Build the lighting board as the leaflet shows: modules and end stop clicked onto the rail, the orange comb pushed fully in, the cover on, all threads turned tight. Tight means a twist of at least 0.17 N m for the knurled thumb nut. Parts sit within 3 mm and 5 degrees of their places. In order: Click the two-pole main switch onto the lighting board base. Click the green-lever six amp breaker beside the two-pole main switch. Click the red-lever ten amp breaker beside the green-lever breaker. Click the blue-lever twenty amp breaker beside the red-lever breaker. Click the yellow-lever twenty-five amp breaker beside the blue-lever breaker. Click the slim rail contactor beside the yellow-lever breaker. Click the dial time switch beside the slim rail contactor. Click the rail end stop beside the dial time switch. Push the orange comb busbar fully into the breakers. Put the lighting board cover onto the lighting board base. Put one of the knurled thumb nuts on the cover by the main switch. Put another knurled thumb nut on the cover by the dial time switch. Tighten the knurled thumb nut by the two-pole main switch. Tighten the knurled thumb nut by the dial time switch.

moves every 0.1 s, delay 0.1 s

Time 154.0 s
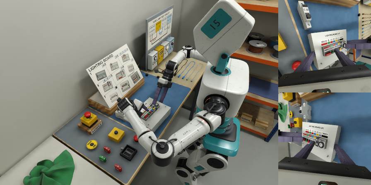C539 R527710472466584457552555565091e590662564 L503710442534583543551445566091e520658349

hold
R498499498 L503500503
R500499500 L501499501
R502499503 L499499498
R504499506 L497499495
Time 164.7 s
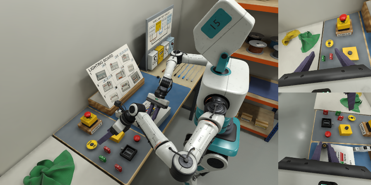C539 R510710428462578451421500562023e563655531 L451694395433575501534529589090e536651331

R500504500
hold
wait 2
R500501500500500499517
hold
hold
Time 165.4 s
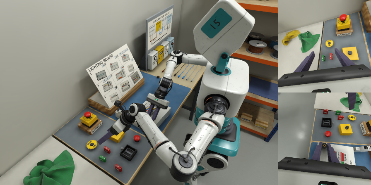C539 R510710428462579452421500562023e563655531 L451694395433575501534529589090e536651331

hold
hold
hold
hold
hold
R502487503 L513501499501497497460
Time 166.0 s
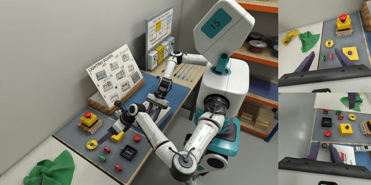C539 R510710428462579452421500562040e563655531 L451694395433575501534529589090e536651331

R504475507501500500506 L528501498502495494460
R506469516503499499500 L541501499503493491460
R507471525505497497500 L550502501503491488500
R508482539506497496500 L555502506503489486500
R510495551506497496500 L557503512503489485471
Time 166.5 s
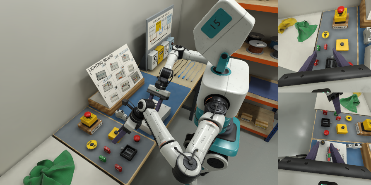C539 R513697440466583456420499559046e567646538 L473695395447585497525519595050e538650330

R511501556506497496500 L555503520504489485500
R511501556506498496500 L553502525504489485500
R510501556506498496500 L552502527503489485500
R510502556507497496500 L550502530503489485500e476493525
R510502556507497496500 L545505533504489485500e475493528
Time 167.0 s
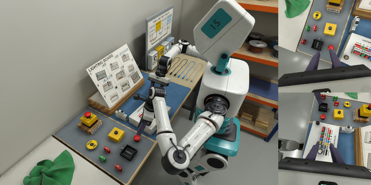C539 R519698471474590464417498555046e580645556 L502696408472596495508507599042e527649339

R511501556507497496500 L537508535504489485500e476496528
R511501556506497496500e526497521 L523514537504489485500
R510501556506498496500e526495519 L509517536504490486500
R510501557507498496500 L500517529503493489500
R510501556507497496500 L496513520502495493500
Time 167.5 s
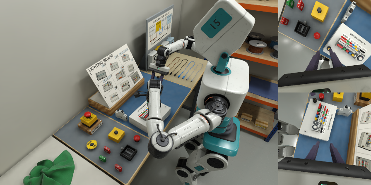C539 R524698499481594472414498551046e592644566 L512702425496600498491501600042e517648352

R511501556507497496500 L497507511
R511503556506498496500
R511506556506498496500 L500500500501500500500
R511509556507497496500
R510512555507497496500
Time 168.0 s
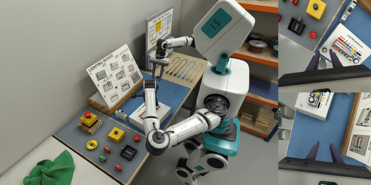C539 R530700530489598482411498546046e604644573 L511705429500600500488500599042e515650356

R510514554507498496500
R510516554507498496500e512500504
R510518553507497496500
R509517551507498497500
R509516546506498497500 L499499500
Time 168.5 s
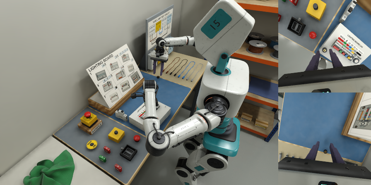C539 R536709562497600495409500541046e612647576 L511705429500600500488500599042e515651356

R507513537504498498500
R505509526503499498500 L500500500
R502504513
hold
hold
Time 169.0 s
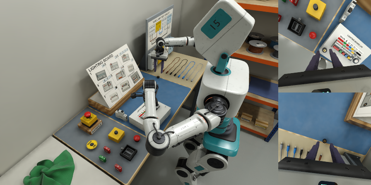C539 R538713574500600499408501540046e613648576 L511704429500600500488500599042e515651356

hold
hold
hold
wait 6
R500509499
R499519499
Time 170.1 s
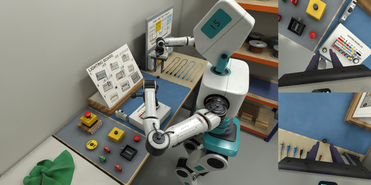C539 R538715573500600500408500540046e613648576 L511704429500600500488500599042e515651356

R500525500
R500527500
R500523500
R500517500
R500509500
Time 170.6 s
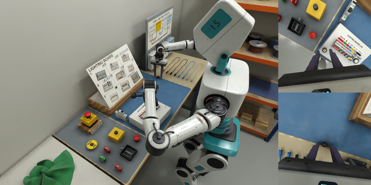C539 R538727573500600500408501540046e613653576 L511704429500600500488500599042e515651356

hold
hold
R500500500501500500471
hold
hold
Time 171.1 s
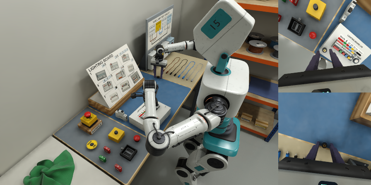C539 R538728573500600500408500540046e613653576 L511704429500600500488500599042e515651356

hold
hold
hold
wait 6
R500500501
hold
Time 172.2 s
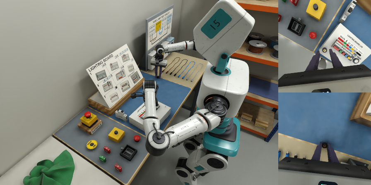C539 R538728573500600500408500540022e613653576 L511704429500600500488500599042e515651356

hold
hold
R500488499
R500476496500498500500
R500474481500493500500
R500479465500487500500e498489499
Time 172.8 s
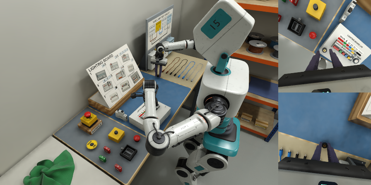C539 R538721572500600500407500537022e613651576 L511704429500600500488500599042e515651356

R500486454500483500500e494491498
R500492450499482500500
R500495449499482499500
R499494449499481499500
R499494449500481500500
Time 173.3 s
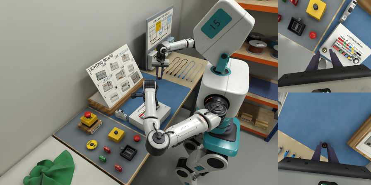C539 R538715549500600501400500509022e609648575 L511704429500600500488500599042e515650356

R499494448499481500500
R499494448499481500500
R500494449499482500500e473494485
R500494449500482500500e472493483
R500494449500481500500e471494480
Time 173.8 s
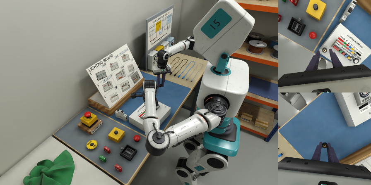C539 R538712521500600500404500474022e596646569 L511704429500600500488500599042e515650356

R499494449499481500500
R499494449499482500500
R500494449499482500500
R500494450500481500500
R499494452500482500500
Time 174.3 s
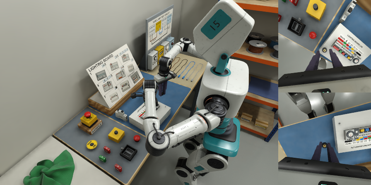C539 R538709493500600500419500442022e579644555 L511704429500600500488500599042e515651356

R499495456499484500500
R500496465499488500500
R500497476499492500500
R499499488499495500500
hold
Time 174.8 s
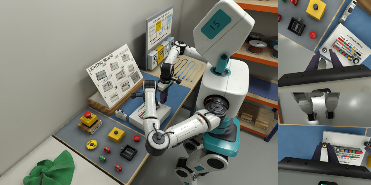C539 R538706472500600500437500422022e568642540 L511704429500600500488500599042e515651356

R500500500
hold
hold
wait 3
R506504496
R510508492500501500500
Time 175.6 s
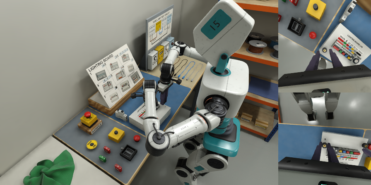C539 R538706471500600500438500421022e568643540 L511704429500600500488500599042e515651356

R509510493
R505509496
R502506499
R500503500
R499501500
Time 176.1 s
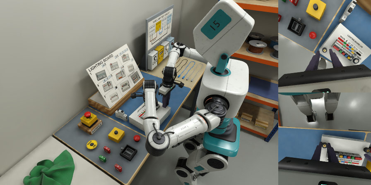C539 R541711468500600500438500422022e567644539 L511704429500600500488500599042e515651356

R499502500
R499502499
R500502499
R500502500
R501501501
R500501501
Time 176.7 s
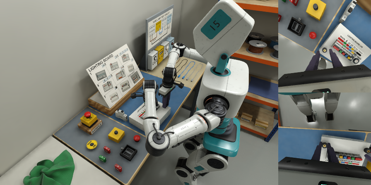C539 R541711468500600500438500422022e567645539 L511705429500600500488500599042e515651356

R499502500
R499503500
R499503500
hold
hold
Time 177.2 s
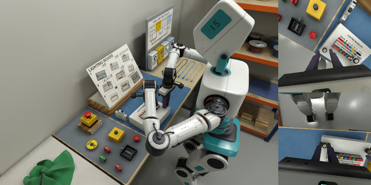C539 R541712468500600500438500422022e567645539 L511704429500600500488500599042e515651356

L499508500
L499516500500500500494
L500518500
L500515500
L500509500
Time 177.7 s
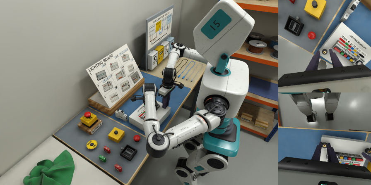C539 R541712468500600500438500422022e567645539 L511710429500600500488500599041e515653355

hold
hold
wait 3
L499500500500478500497
L499500500500456500500
L500500500500449500500
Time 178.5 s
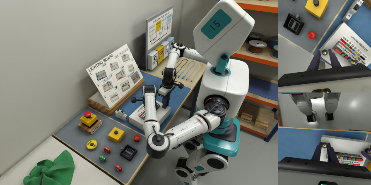C539 R541712468500600500438500422022e567645539 L511712429500600500466500594036e515654355

R499501500500500501511 L500500500500449500500e500496501
L500500500500448500500
R500501500500496500500 L500500500500451500484
R500501500500481500500 L500501500500470500500
R500500500500465500500 L500500500500493500500
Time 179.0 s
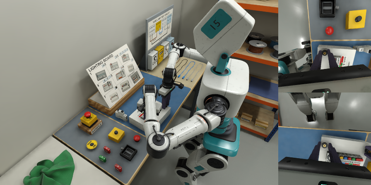C539 R541713468500600500443500418033e567645539 L511712429500600500405500531024e515653355

R500500500500457500500 L500500500500521500500
R500500500500455500500 L500500500500543500500
R500500500500455500500 L500500500500553500500
R500500500500455500500 L500500500500554500500
R500500500500456500500 L500500500500554500500e500499500
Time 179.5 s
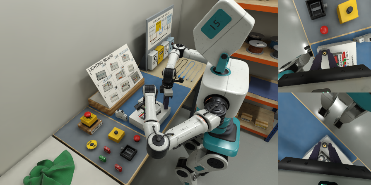C539 R541713468500600500520500402033e567647539 L511712429500600500439500579023e515654355

R500500500500456500500 L500500500500555500500
R500500500500455500500 L500500500500555500500
R500500500500458500484 L500500500500555500500
R500500500500474501500 L500500500500555500500e500499499
R500500500500495501500 L500500500500554500500
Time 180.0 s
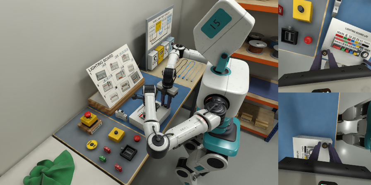C539 R541712468500600500584500445033e567648539 L511712429500600500537500593023e515654355

R500500500500522500500 L500500500500554500500
R500500500500544500500 L500500500500555500500
R500500500500553500500 L500500500500555500500
R500500500500555500500 L500500500500555500500e500498499
R500500500500555500500e500493499 L500500500500555500500
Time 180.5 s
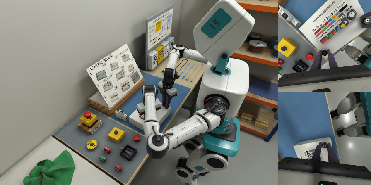C539 R541713468500600500546500411023e567647539 L511712429500600500596500526023e515655355

R500500500500555500500 L500500500500554500500
R500500500500555500500 L500500500500554500500
R500500500500554500500 L500500500500555500500
R500500500500554500500 L500500500501555500500
R500500500500555500500 L500500500500555499500
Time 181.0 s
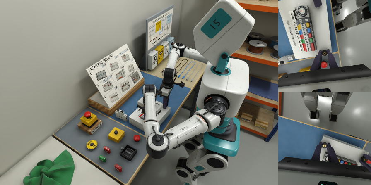C539 R541713468500600500439500421023e567645539 L511712429500600500565500424023e515655355

R500500500500555500500 L500500500500554500500e500499500
R500500500500555500500 L500500500500554500500
R500500500500555500500 L500500500500555500500
R499500500500554500500 L500500500500555500500
R499500500500554500500 L500500500500555500500e500498499
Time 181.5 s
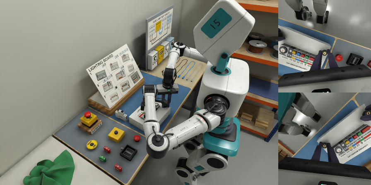C539 R541713468500600500401500512023e567643539 L511712429500600500468500405023e515655355

R499500500500555500500 L500500500500555500500
R499500500500555501500 L500500500500554500500
R499500500500555501500 L500500500500551500500
R499500500500555500500 L500500500500532500500
R499500500500555500500
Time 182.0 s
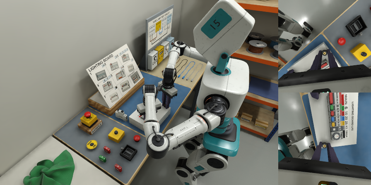C539 R541713468500600500450500586023e567642539 L511712429500600500406500467023e515655355

R499500500500554500500e501491499
R500500500500554500500 L500500500500500500500
R500500500500555500500
R500500500500555500500
R500500500500554500500
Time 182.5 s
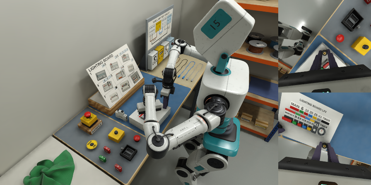C539 R541713468500600500548500588022e568638538 L511712429500600500403500476023e515655355

R500500500500554500500
R500500499500555500500
R500500499500551500500
R500500499500532500500
hold
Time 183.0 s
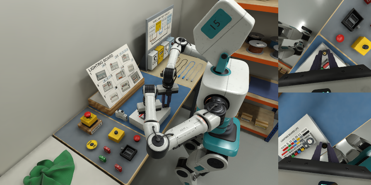C539 R541713468500600500600500500022e568634538 L511712429500600500403500476023e515655355

hold
R499500499500500500500
hold
R499500499500500500511
R499500499500499500500
R500500499500495500500
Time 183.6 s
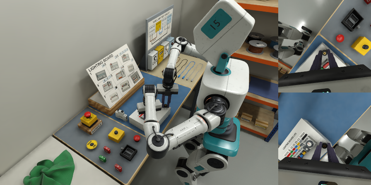C539 R541713468500600500600500495024e568634538 L511712429500600500403500476023e515655355

R500500500500476499500
R500500501500456500500
R500500501500448500500
R500500500500446500500
R500500500500445500500
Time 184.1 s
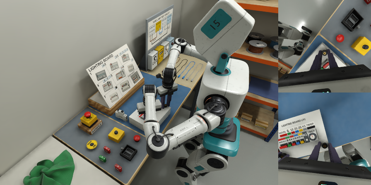C539 R541713468500600500582500557033e568637538 L511712429500600500403500476023e515655355

R500500500500445500500
R500500500500446500500
R500500500500446500500 L500500500500500500510
R500500500500446501500
R500500500500445501500 L500500500500496500500
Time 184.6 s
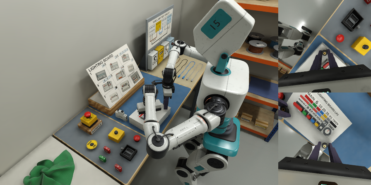C539 R541713468500600500484500599033e567641538 L511712429500600500403500476023e515655355

R500500500500445500500 L500500500500477500500
R500500500500446500500 L500500500500457500500e500498500
R500500500500446500500 L500500500500447500500
R500500500500445500500 L500499500500445500500
R500500500500445500500 L500500500500446500500
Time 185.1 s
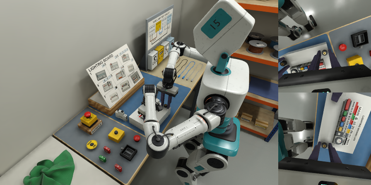C539 R541713468500600500407500537033e567643539 L511712429500600500445500416033e515655355

R500500500500446500500 L500500500500446500500e500496499
R500500500500446500500 L500500500500445500500
R500500500500446500500 L500500500500445500500
R500500500501446500500 L500500500500446500500
R500500500501445500500 L500500500500446500500
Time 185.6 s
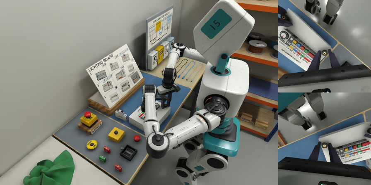C539 R541713468500600500420500440033e567645539 L511712429500600500543500410033e515654355

R500500499500445500500e500499500 L500500500500445500500
R500500500500446500500 L500500500500445500500
R500500500500446500500 L500500500500446500500
R500500500500445500500 L500500500500446500500
R500500500500445500500 L500500500500445500500e501498497
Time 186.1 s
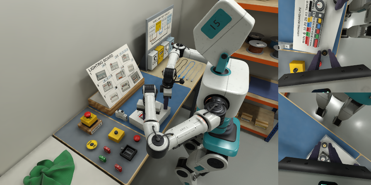C539 R541713468500600500501500400033e567646539 L511712429500600500598500480033e515655355

R501500500500446500500 L500500500500445500500
R500500500501446500500 L500500500500446500500
R500501500501449500483 L500500500500446500500
R500500500500468500500 L500500500500445500500e500498500
R500500500500493500500 L500500500500445500500
